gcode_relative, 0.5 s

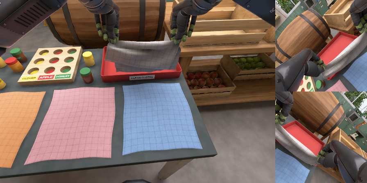R 559 -154 207, 0 0 -100, 100 9 0, 0, tips 15 41 125, 22 52 126, 2 49 126, -13 46 122, -28 49 109. L 571 50 208, 0 0 -100, -98 19 1, 0, tips 15 -40 124, 22 -51 126, 4 -50 125, -13 -47 121, -28 -49 109. Base. Head -3 42. Camera 155 -5 444, 63 -4 -78, -5 -100 1

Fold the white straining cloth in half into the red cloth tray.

T1 G91 G1 X14.4 Y0.2 Z-4.6 A0.2 B-0.1 C-1.2 S0.1
T2 G91 G1 X17.5 Y0.4 Z-5.0 A0.0 B-0.4 C-1.2 S0.0
